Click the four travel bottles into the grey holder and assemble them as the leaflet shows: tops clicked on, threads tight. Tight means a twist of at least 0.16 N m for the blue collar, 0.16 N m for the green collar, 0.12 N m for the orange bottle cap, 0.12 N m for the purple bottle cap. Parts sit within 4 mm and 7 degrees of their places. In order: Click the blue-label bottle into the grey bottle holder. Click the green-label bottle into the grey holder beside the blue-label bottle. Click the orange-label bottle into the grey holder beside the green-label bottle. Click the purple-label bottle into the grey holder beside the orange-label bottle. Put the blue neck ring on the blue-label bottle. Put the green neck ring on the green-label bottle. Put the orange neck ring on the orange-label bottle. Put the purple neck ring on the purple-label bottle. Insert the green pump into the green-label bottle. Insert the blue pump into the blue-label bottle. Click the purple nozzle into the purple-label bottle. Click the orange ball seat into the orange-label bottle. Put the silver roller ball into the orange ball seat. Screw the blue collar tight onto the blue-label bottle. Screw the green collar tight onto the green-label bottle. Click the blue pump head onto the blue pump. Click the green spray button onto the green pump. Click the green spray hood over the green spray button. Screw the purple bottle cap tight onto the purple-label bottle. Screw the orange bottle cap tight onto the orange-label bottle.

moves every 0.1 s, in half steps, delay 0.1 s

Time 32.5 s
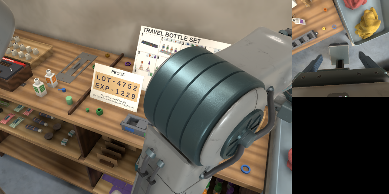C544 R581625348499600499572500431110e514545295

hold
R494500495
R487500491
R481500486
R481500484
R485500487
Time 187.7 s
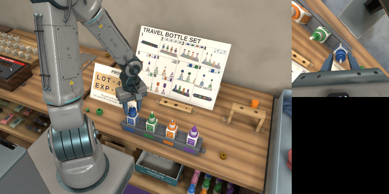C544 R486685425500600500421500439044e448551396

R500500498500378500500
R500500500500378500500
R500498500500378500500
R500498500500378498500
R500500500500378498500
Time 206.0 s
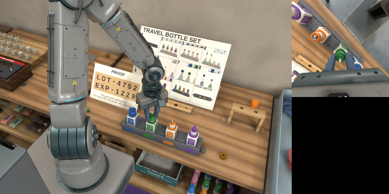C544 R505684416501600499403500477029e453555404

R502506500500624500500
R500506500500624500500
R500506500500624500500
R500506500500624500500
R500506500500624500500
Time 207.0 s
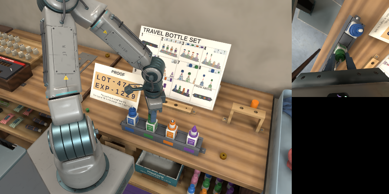C544 R505684416499600500482500598029e439568421

R500506500500500500515
hold
hold
hold
R500498500500492500500
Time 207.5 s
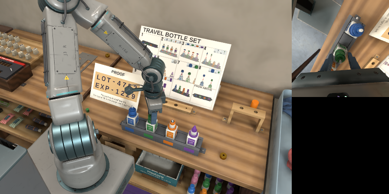C544 R505685416499600500482500598044e440568421

R500498500500454500500
R500500500500410498500
R500500500502384498500
R500500500502378498500
R500498500500378500500
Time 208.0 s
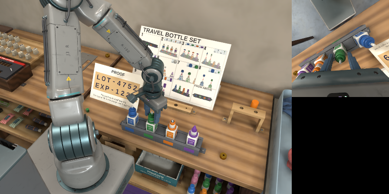C544 R505685416500600500428500570044e444563415

R500498500500378500500
R502498500500378500500
R500500500500378498500
R500500500500378498500
R500500500500378500500
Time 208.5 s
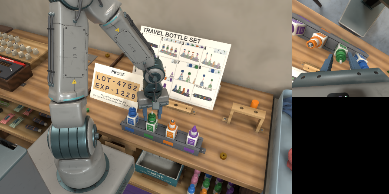C544 R505685416500600500404500472044e454555404

R500500500500378500500
R500500500500378500500
R498498500500378498500
R500498500500378498500
R500500500498378500500
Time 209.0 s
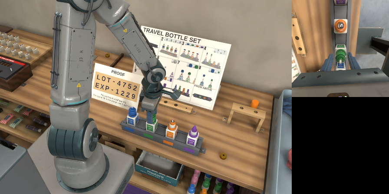C544 R505685416500600500478500403044e461552396

R500500500498378500500
R500500500500378500500
R500500500500378500500
R500500500500378498500
R500500500500378498500
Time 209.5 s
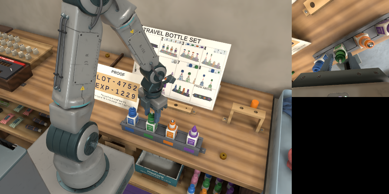C544 R505685416500600500581500441044e468551389

R500498498500378500500e513498487
R500498500498378500500
R500500502498378498500
R500500500500378498500
R500500498500378500500
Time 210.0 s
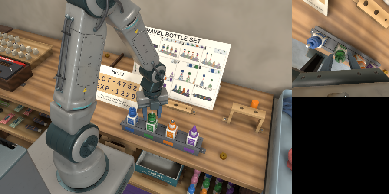C544 R505685416500600500591500541044e472550385

R500500500500378500500
R500500500498378500500
R500500500500378498500
R500500500500378498500
R500500500500378500500
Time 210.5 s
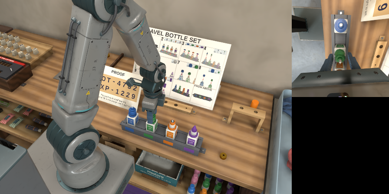C544 R505685416500600500519500598044e475550382

R500500500498378500500
R500500500500386500500
R500500500500424500500
hold
R500500500
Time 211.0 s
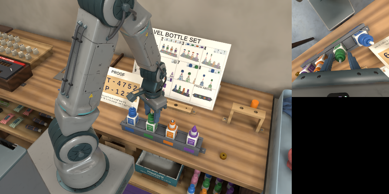C544 R505685416500600500438500578044e480550378

hold
hold
R500500500500500500482
hold
hold
hold
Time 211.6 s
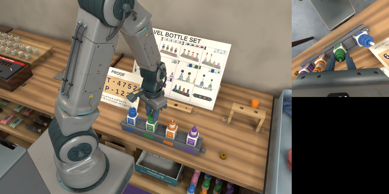C544 R505685416500600500438500578029e480550378

R500500500500526500500
R500500500500570500496
R500500500500606500500
R500500500500618500500
R500500500502620500500
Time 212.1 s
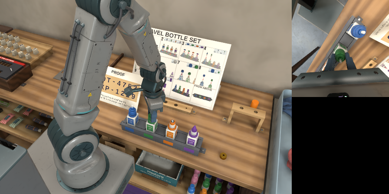C544 R505685416500600500484500599029e478550380

R500500500502622500500
R500500500502622500500
R498500500502622500500
R498500500502622500500
R498500500502622500500e478502520
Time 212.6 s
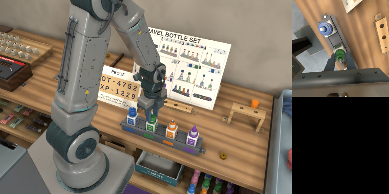C544 R505685416500600500577500563029e474550383

R498500500502622500500
R500500500502620500500
R500500500502620502500
R500502500500622502500
R498502500500622502500
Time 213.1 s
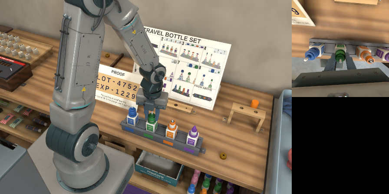C544 R505685416500600500593500464029e469550388

R498500500500622502500
R500500500502622502500
R500502502502622502500
R500502502502620500500e476508526
R500502500500620500500
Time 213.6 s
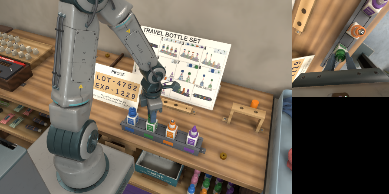C544 R505685416500600500515500401029e464551393

R500502500502622500500
R500502500502622500500
R500502500502622502500
R500502500500620502500
R500502500500622500500
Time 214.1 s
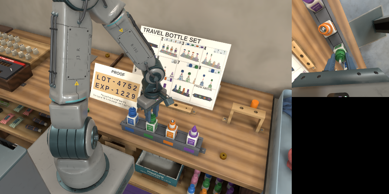C544 R505685416500600500422500438029e458553400

R500502500500622500500e464520541
R500502498500622500500
R500502498500620502500
R500502498500620502500
R500502498500620502500
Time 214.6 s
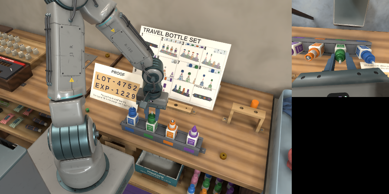C544 R505685416500600500411500546029e448560411

R500502498500608500500
R500502498500586500504
R500502498500558502500
R500502498500538502500
R502502500500524500500
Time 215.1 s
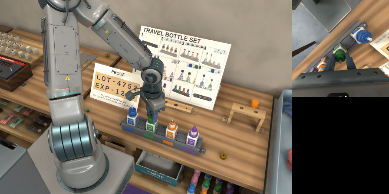C544 R505685416500600500455500589030e442565417

hold
hold
R500502500500508500500
R500502500500512500500
hold
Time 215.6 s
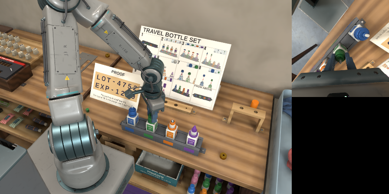C544 R505685416500600500464500593029e441566419

hold
R498502500500502502500
hold
hold
R500502500500502500513
hold
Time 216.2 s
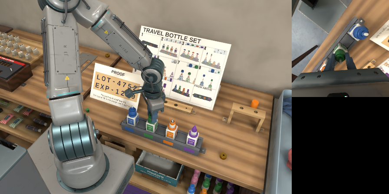C544 R505685416500600500466500594029e441566419

hold
hold
hold
hold
R500474500e481494490
R496446500500496500500
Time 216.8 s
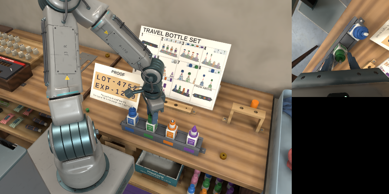C544 R505684416500600500467500594042e440566419

R483422509500488500500
R466418521500476500500
R438438541500456500500
R411466556498436500500
R392496567498424500500
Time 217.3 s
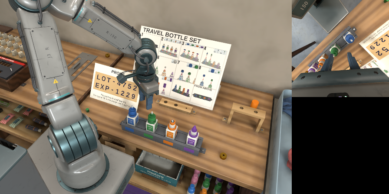C544 R496669421500600501447500585042e428560407

R387516573500420500500
R387530573500418502500
R387536573500418502500
R387540573502418500500
R387540573502420500500
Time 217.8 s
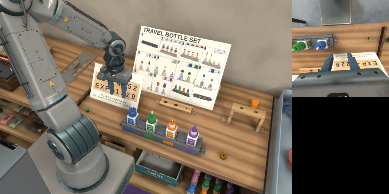C544 R469674439500600499405500531042e416558397

R387538571502420500500
R387538573500420502500
R387538573500420502500
R389540573502420502500
R387540573502420500500
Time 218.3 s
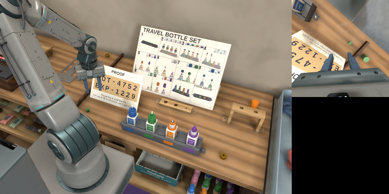C544 R440684456500600499407500463042e409563400

R387540573502418500500
R387538573502418500500
R391538573502420502500
R393538571500424502500e468556541
R402540566500428500500
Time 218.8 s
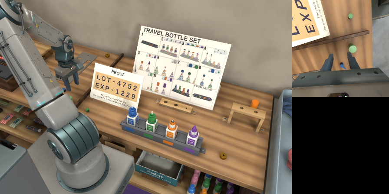C544 R412693473500600500453500412042e402573408

R426542548500446500500
R455538530502466502500
R483524515502486502500
R495510506
hold
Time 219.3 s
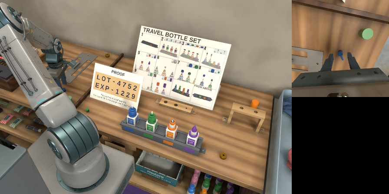C544 R398702482500600500486500401042e396585416

hold
hold
R502514500500500500492
R502526500500498500500
R502532500
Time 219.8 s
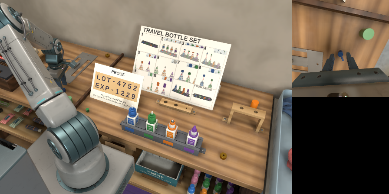C544 R399703482500600500486500401034e397585416

R500524500
R500514500
hold
hold
hold
